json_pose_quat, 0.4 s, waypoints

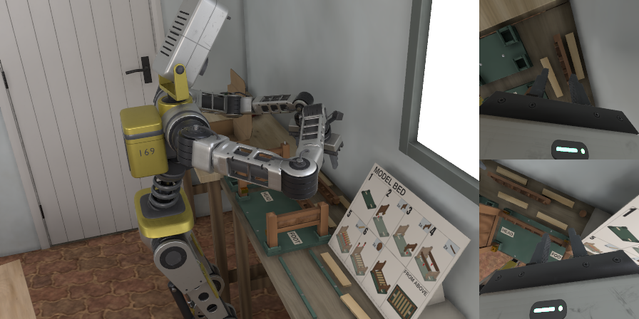R 471 -141 230, 34 25 -91, 60 -80 0, 36. L 535 187 127, 13 20 -97, 84 -54 0, 41. Base. Camera -134 -1393 933, 22 87 -44, 96 -28 -6
{"right": {"position": [0.471, -0.141, 0.230], "rotation": [0.069, -0.927, -0.307, -0.205], "gripper": 0.036}, "left": {"position": [0.535, 0.187, 0.127], "rotation": [0.058, -0.871, -0.477, -0.107], "gripper": 0.041}, "base": [0.000, 0.000, 0.000]}

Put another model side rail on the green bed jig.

{"right": {"position": [0.493, -0.203, 0.291], "rotation": [0.037, -0.944, -0.115, -0.306]}, "left": {"position": [0.545, 0.170, 0.090], "rotation": [0.020, -0.760, -0.649, -0.026]}}
